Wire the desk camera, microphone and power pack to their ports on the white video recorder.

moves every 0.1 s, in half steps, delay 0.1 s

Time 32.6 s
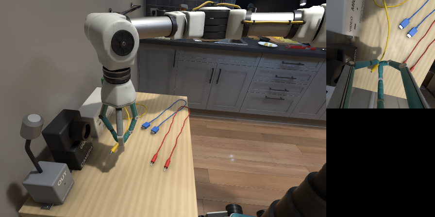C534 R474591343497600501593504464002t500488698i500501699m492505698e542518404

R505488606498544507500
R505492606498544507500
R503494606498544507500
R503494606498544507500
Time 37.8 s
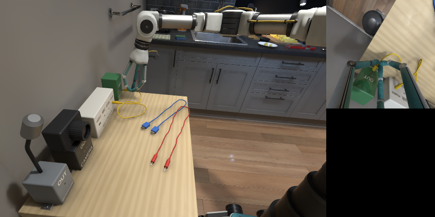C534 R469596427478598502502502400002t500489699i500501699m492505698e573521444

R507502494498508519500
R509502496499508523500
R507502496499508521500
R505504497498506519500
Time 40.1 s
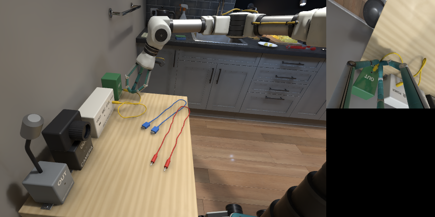C534 R469598426461592503495501400002t500489698i501501699m492505698e583524451

hold
hold
hold
hold
hold
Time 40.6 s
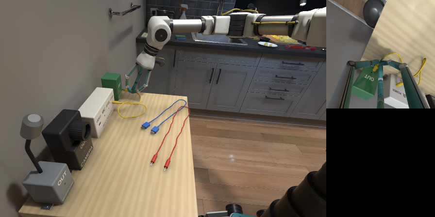C534 R469598426461592503495501400002t500489698i501501699m492505698e583524451

hold
hold
hold
hold
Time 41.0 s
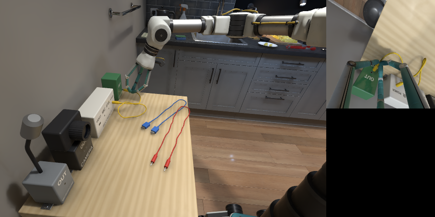C534 R469598426461592503495501400002t500489698i501501699m492505698e583524451

hold
hold
R500494498500502498500
R496492499499504496500
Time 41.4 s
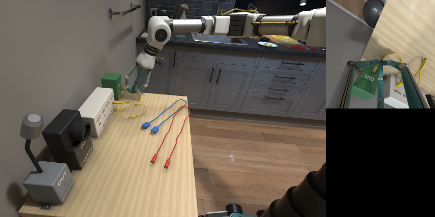C534 R469598426461592503495501400002t500489698i501501700m492505698e583524451

R494490499499504494500
R494490499499504494500
R493488498499504494500
R494490499499504494500
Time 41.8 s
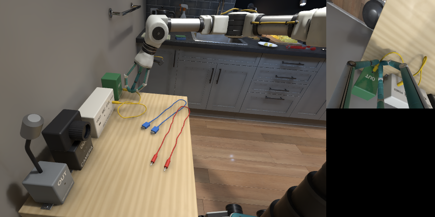C534 R468597426464593503493500400002t500489698i501501700m492505698e581523449

R493492498
R495498497
R497500497
R497500497
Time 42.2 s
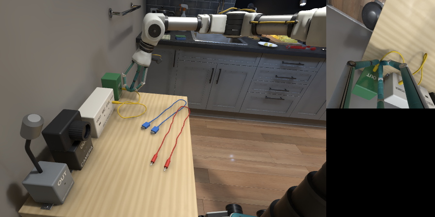C534 R467596427466594502491499400002t500489698i501501700m492505698e578523448

R495500497
R493498498500500500500
R494496499t500508498i488492495m508495497
R494494499t500509497i486491493m510494496
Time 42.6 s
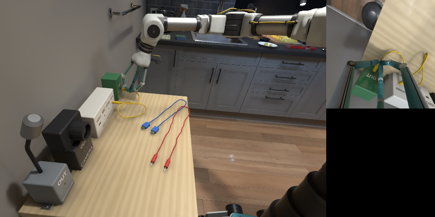C534 R467597426466594503491500400002t500489698i501502700m493505698e577523447

Rt500511497i484490492m512493495
Rt500513496i482489491m514492494
Rt500514495i480487489m516491493
Rt500515494i479487488m517490492
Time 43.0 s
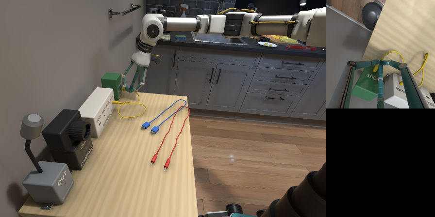C534 R467597427467594502491500400001t500489699i501502700m494504698e577523447

hold
hold
R499496496
R503496497
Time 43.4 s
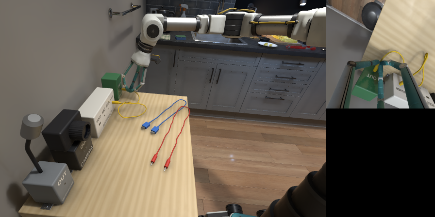C534 R467597427467594502491500400000t500490698i501502699m494504698e577523447

R507498496
R510496498e508494506
R514496497i479487489
R514494499t500510497i485490493m510494496
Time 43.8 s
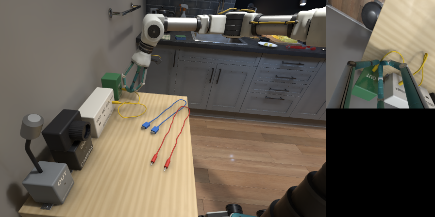C534 R467597426466594502491499400000t500490698i501502699m494504698e578523448

R514494497
hold
hold
R503496497
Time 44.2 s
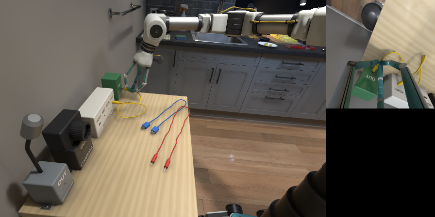C534 R469597426466594502491499400001t500489699i501502700m493504698e579522449

hold
hold
R500496498501498496500
R496496499500494492500
R492494500502492489500
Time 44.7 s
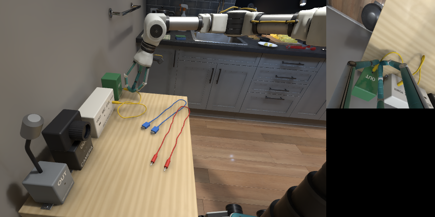C534 R469597426467594502492500400001t500489699i501502700m493504698e579522449

R490494500502492489500
R491494498
R495498497501496496500
R497500497
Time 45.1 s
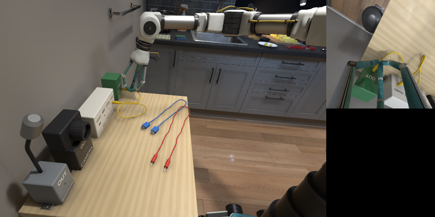C534 R468596427472596501496500400001t500489699i501502700m493504698e575521446

R498502499
R495500497
R495498497
R495496497m511494495
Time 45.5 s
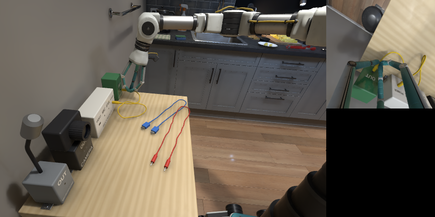C534 R467597427473596501497500400001t500489699i501501700m493504698e574522445

hold
Rt500512496i483489491m513493494
Rt500514495i480488490m515491493
Rt500515494i478487488m517490492
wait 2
R495494497t500523490i469481481m526485486
R491494498t500529487i463478476m533481481
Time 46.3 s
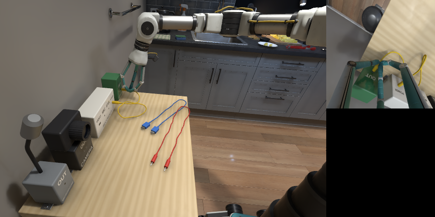C534 R466597427473596501497501400000t500490698i501501700m494503698e573522445

R487494497i462477475m533481481
R485494497
R485494497
R484494500
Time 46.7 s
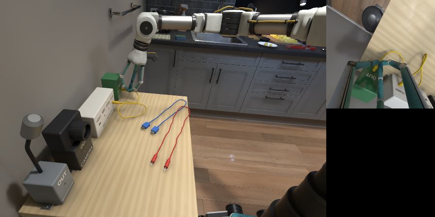C534 R466597427474596501497500400000t500490698i501501699m495502697e572522444

R481494498
R479492499
hold
R487494497
